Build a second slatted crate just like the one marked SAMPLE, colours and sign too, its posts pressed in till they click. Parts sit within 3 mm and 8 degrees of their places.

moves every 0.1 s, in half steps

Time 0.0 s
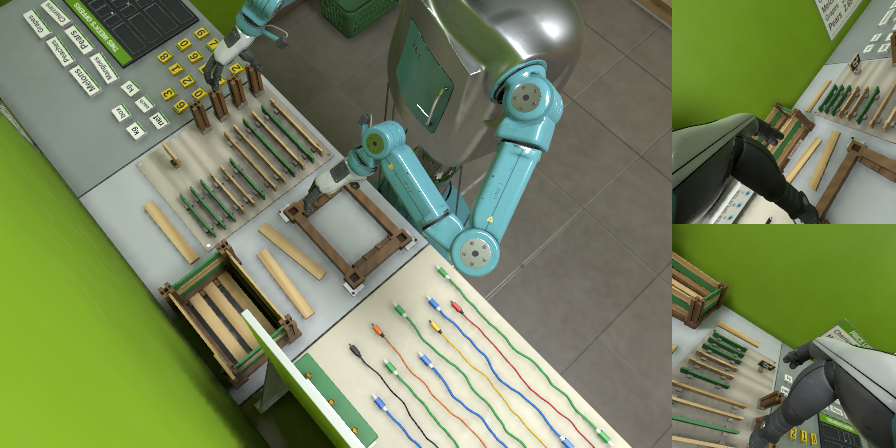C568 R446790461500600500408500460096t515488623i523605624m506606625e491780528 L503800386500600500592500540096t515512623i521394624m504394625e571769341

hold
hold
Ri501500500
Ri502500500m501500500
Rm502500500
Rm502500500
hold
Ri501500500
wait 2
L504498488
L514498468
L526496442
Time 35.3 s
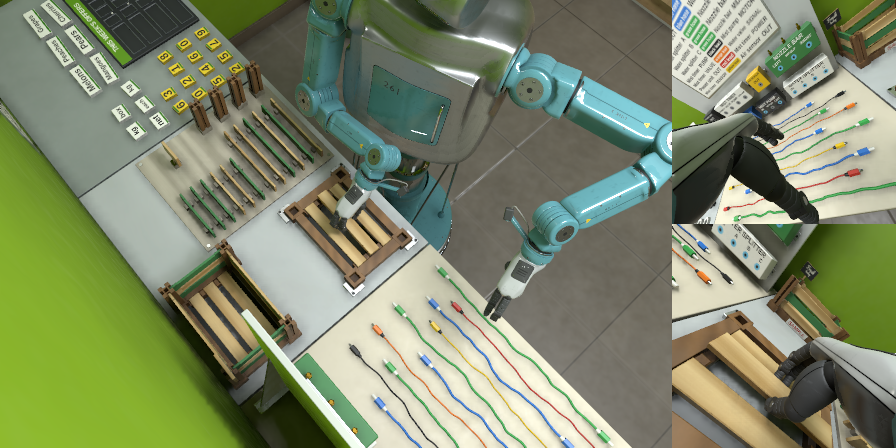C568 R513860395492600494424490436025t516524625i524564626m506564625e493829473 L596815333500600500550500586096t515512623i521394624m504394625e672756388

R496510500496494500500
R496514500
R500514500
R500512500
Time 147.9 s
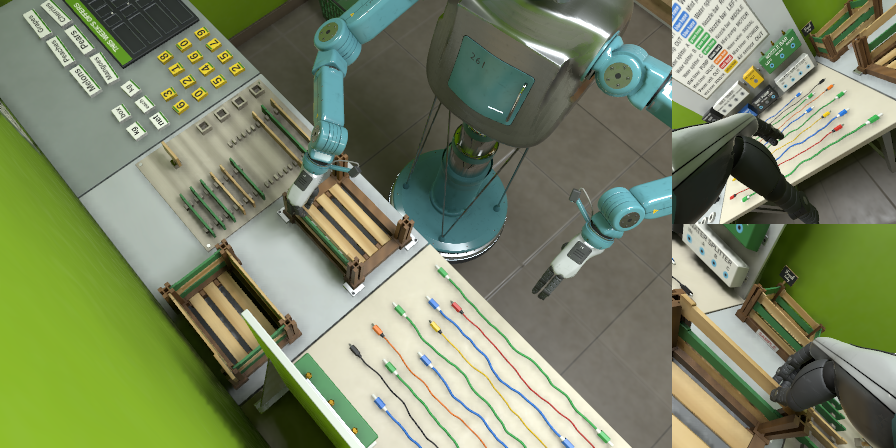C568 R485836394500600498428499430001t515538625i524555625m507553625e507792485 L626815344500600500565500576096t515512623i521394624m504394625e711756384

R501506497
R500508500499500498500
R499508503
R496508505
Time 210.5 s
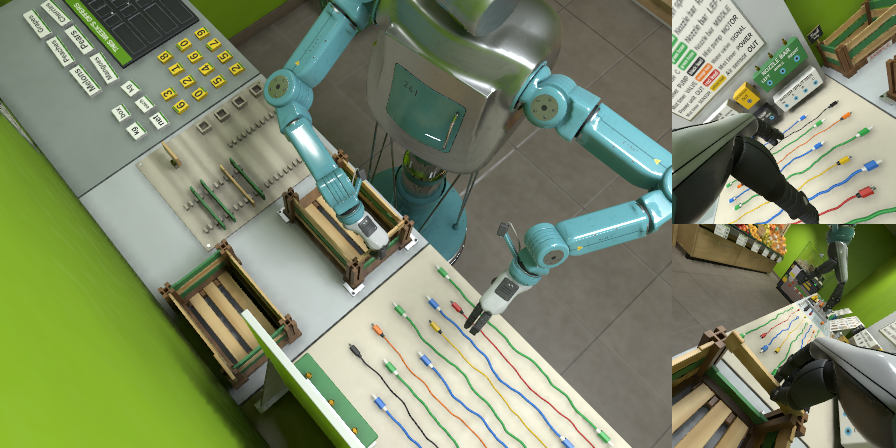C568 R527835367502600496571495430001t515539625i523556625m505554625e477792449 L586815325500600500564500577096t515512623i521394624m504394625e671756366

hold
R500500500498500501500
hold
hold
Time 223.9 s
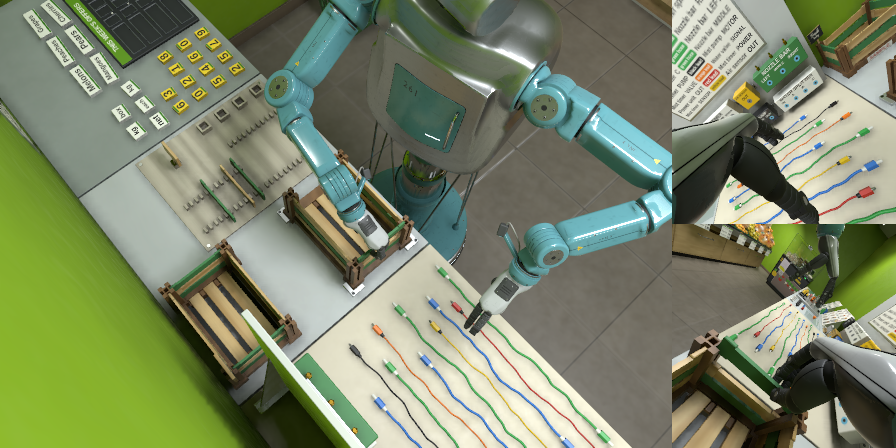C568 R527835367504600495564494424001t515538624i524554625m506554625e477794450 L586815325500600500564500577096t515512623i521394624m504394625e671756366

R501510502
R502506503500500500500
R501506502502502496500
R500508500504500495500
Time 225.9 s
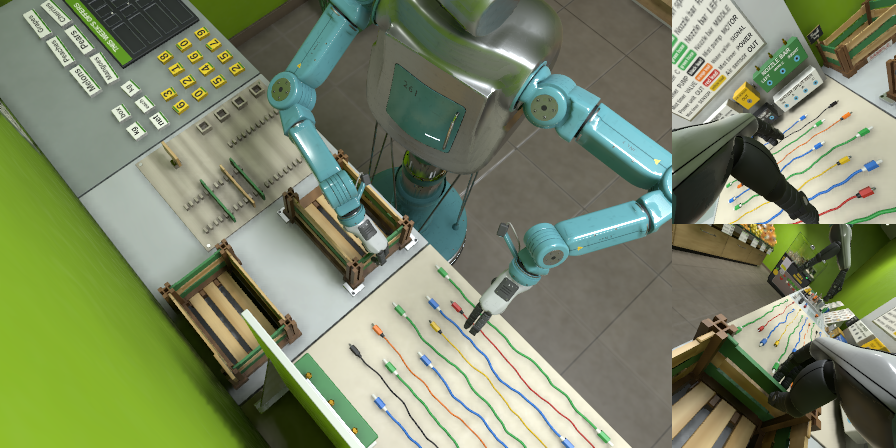C568 R527842366503600493565493424013t515533624i524561625m507561626e479797451 L586815325500600500564500577096t515512623i521394624m504394625e671756366

hold
R500480500
R497456502500502500500t500499500m500501500
R480434510500510500500
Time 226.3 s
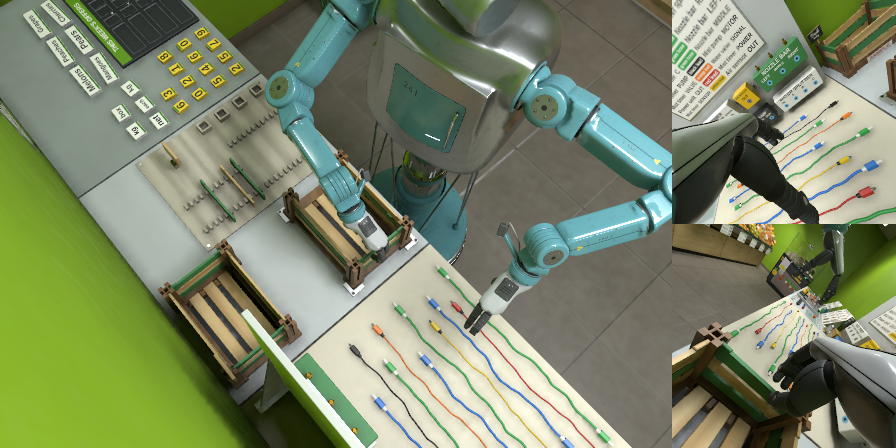C568 R526836367503600493564493423014t515533624i524561625m507562626e477796451 L586815325500600500564500577096t515512623i521394624m504394625e671756366

R458426520502518499500
R433444533502528499500
R417470540502534499500
R410492544502538499500
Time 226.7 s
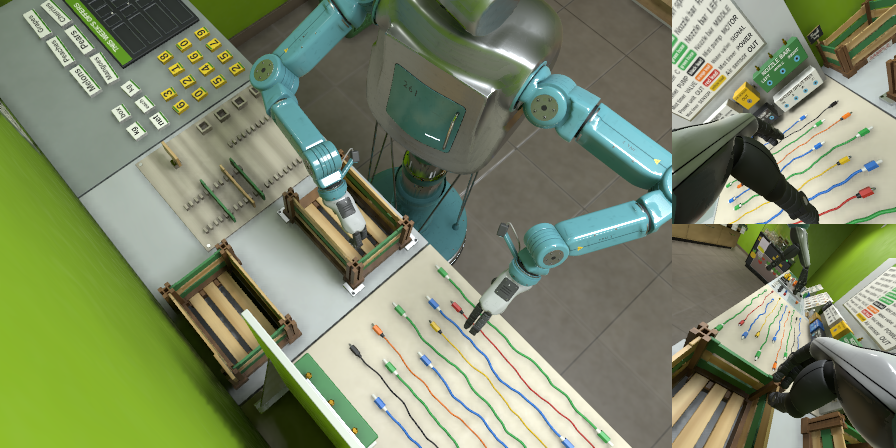C568 R512826374502600493546493411014t515532624i524561625m507562626e468792459 L586815325500600500564500577096t515512623i521394624m504394625e671756366

R407502544503538498500
R407510544504538500500
R407514544503538501500e471496569
R408520545503538501500e475496571
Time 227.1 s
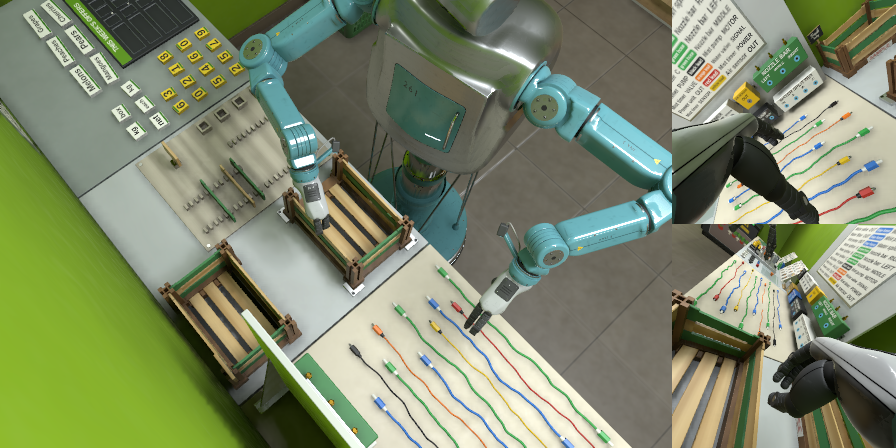C568 R492828383501600495519495402014t515532624i524561625m507562626e461792474 L586815325500600500564500577096t515512623i521394624m504394625e671756366

R408522545502540499500e482498567
R407524544502540499500
R407528544502538499500
R408530545503538501500
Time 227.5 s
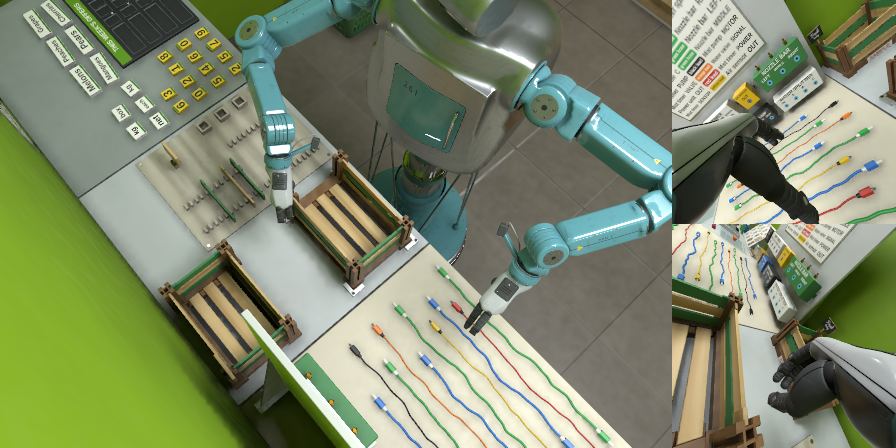C568 R472833393500600496490496401014t515532624i524561625m507562626e458792488 L586815325500600500564500577096t515512623i521394624m504394625e671756366

R408530545503538501500
R407530544502540499500
R407534544502540499500
R409536543503538501500
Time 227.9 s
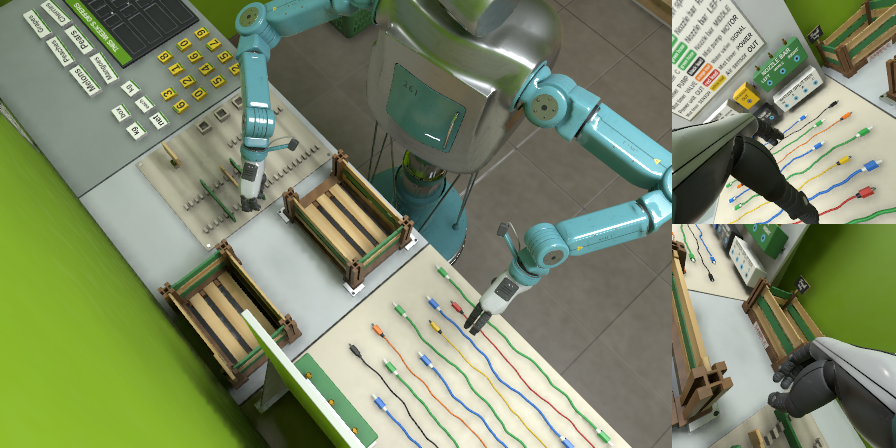C568 R452840402500600497462498408014t515532624i524561625m507562626e458792498 L586815325500600500564500577096t515512623i521394624m504394625e671756366

R408538545503538501500
R408540545503540501500
R408542545502540499500e500500516
R407544544500538500500
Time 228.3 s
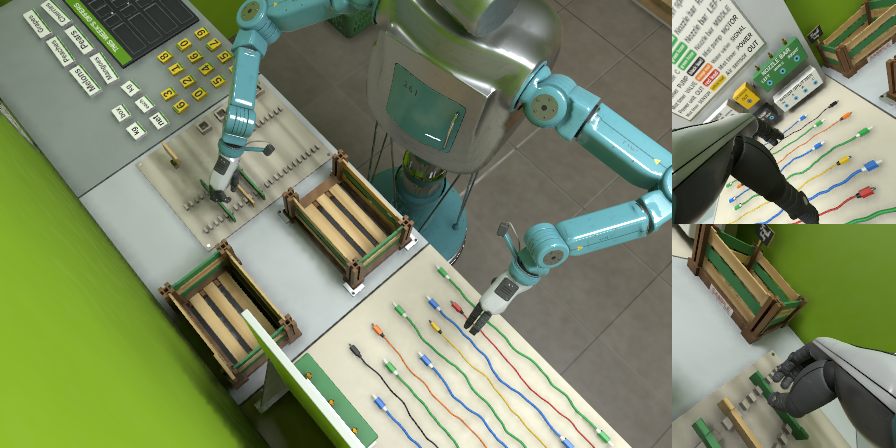C568 R432849412501600499437500422014t515532624i524561625m507562626e458793503 L586815325500600500564500577096t515512623i521394624m504394625e671756366

R412546541501536502500
R435542532503528501500
R458532520501518502500
R480518510501508502500
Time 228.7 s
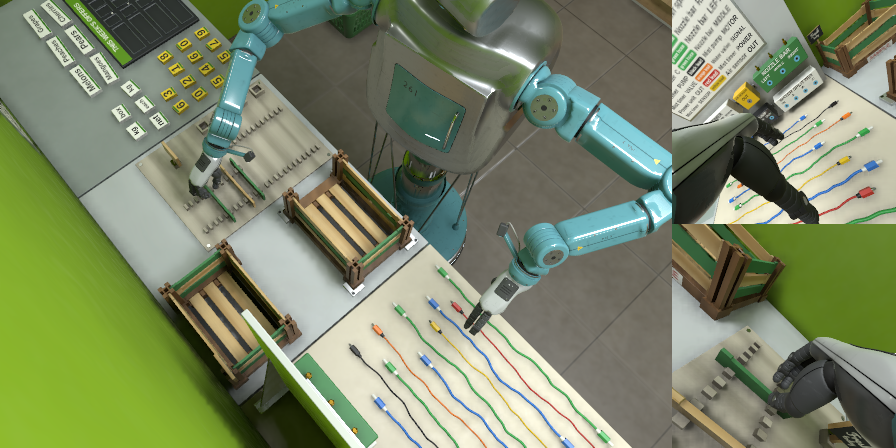C568 R420857418500600500424500435014t515532624i524561625m507562626e459795503 L586815325500600500564500577096t515512623i521394624m504394625e671756366

R493508504
R499500498500500500500
hold
R500500500
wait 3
R502510499500502500500
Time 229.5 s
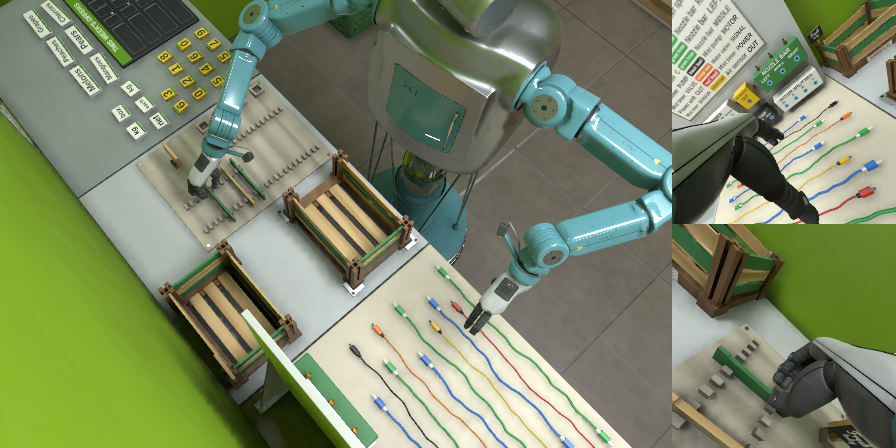C568 R419857418500600500424500435014t515532624i524561625m507562626e459795503 L586815325500600500564500577096t515512623i521394624m504394625e671756366

R503522501
R503528501
R500524500
R500516500
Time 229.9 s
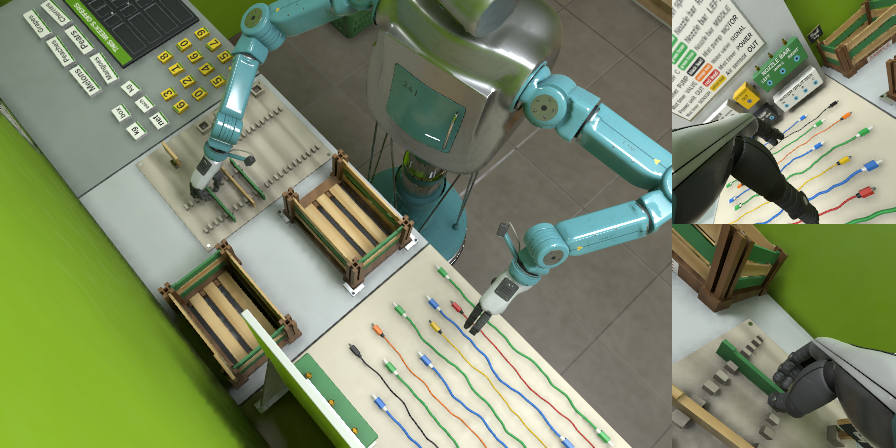C568 R420862418500600500424500435014t515532624i524561625m507562626e460797502 L586815325500600500564500577096t515512623i521394624m504394625e671756366

hold
hold
Rt500502500i500497500m500496500
Rt500504500i500495500m500494500
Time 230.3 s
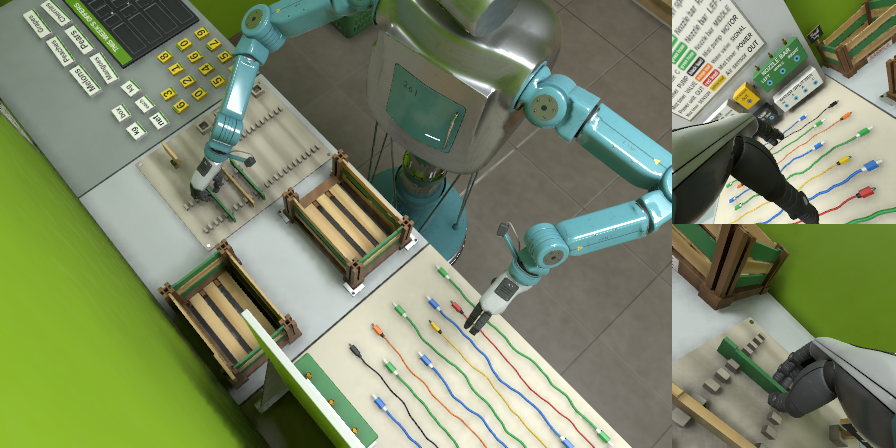C568 R420863418500600500424500435012t515533624i524560625m507560626e461797502 L586815325500600500564500577096t515512623i521394624m504394625e671756366

Rt500504500i500495500m500494500
Rt500504500i500495500m500500499
Rt500504500i500495500
Rt500504500i500494500m500503500
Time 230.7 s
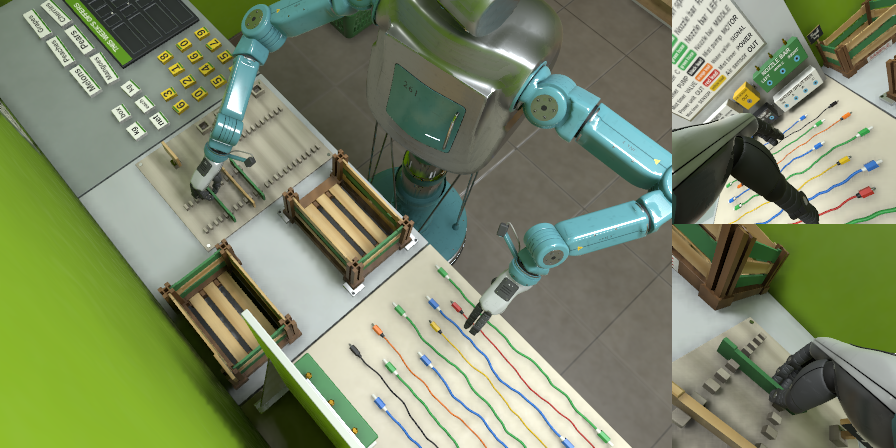C568 R420863418500600500424500435005t516537625i524555626m507558625e461797502 L586815325500600500564500577096t515512623i521394624m504394625e671756366

Rt500503499i499498499m500497500
Rt500508497i498495498m499494499
Rt501514494i498493496m499491497
Rt502514495i498492496
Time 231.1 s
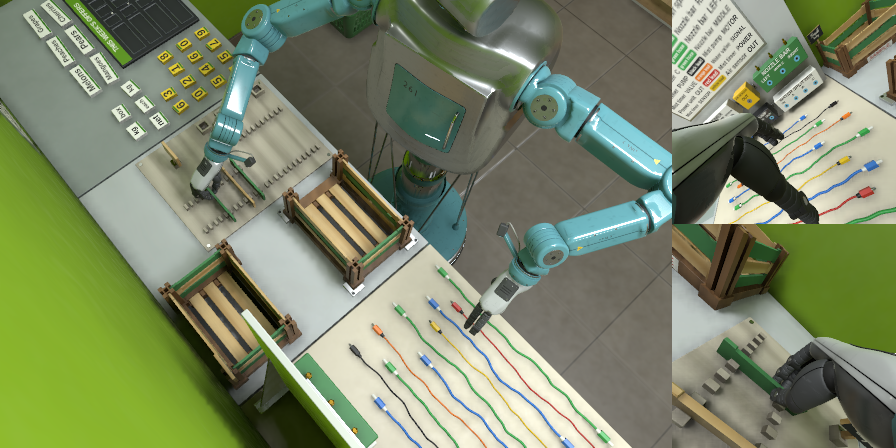C568 R420863418500600500424500435001t515538624i524554626m506555625e461797502 L586815325500600500564500577096t515512623i521394624m504394625e671756366

Rt502514495i498491496m500493497
hold
hold
R500482500
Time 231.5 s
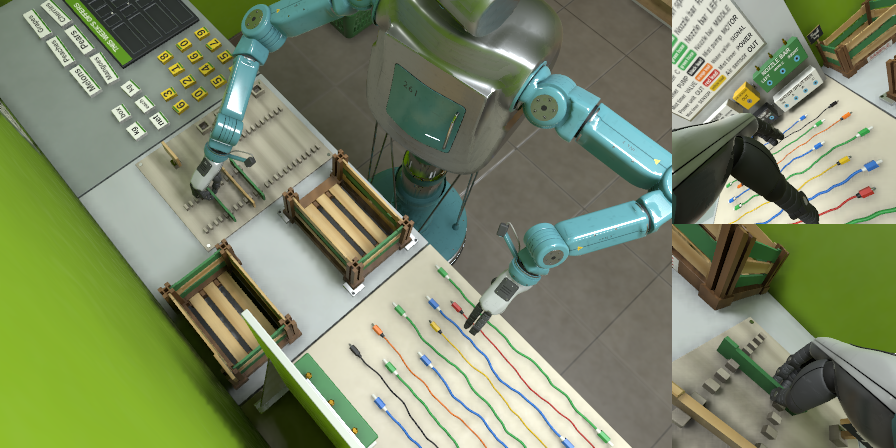C568 R420863418500600500424500435001t515538624i524554625m507555625e461797502 L586815325500600500564500577096t515512623i521394624m504394625e671756366

R502460499500498500500
R509434499500492500500
R521416499500486500500
R538412498499474498500
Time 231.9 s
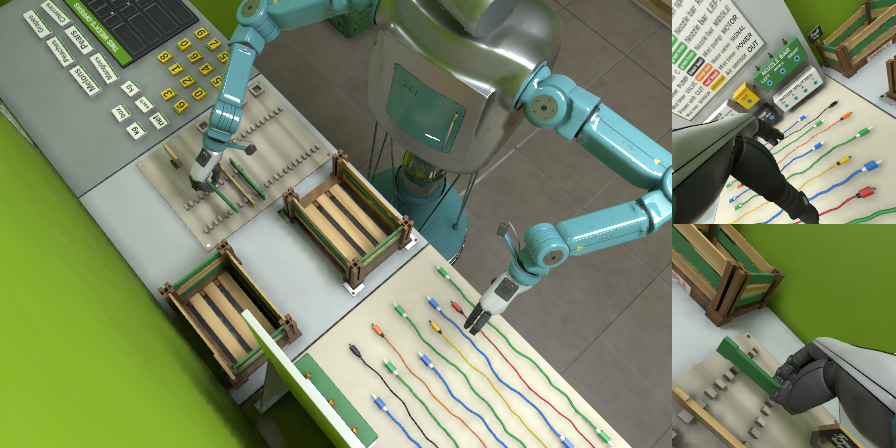C568 R423848418500600500429500430001t515538624i524554625m507555625e458792505 L586815325500600500564500577096t515512623i521394624m504394625e671756366

R552422497501464497500e484456528
R557436498501462497500
R559450497501460497500
R561458496500460496500
